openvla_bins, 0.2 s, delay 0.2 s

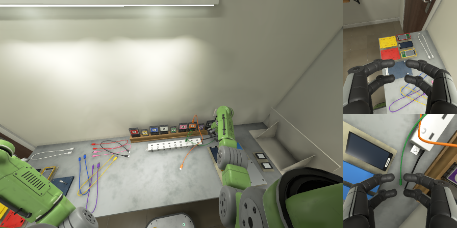R 324 175 866, 0 73 69, -61 -55 58, 16, tips 19 -17 131, 18 15 130, -18 15 130, -18 -14 130. L -633 238 435, -64 50 58, 11 -69 72, 20, tips 18 18 131, 18 -18 130, -18 -18 130, -18 18 130. Base. Camera 802, 0 -72 -70

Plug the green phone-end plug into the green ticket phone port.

128 128 128 128 128 128 34 128 128 128 128 128 128 128 128 128 128 128 128 128 128 128 128 128 128 40 128 128 128 128 128 128 128 128 128 128 128 128 128 128 128
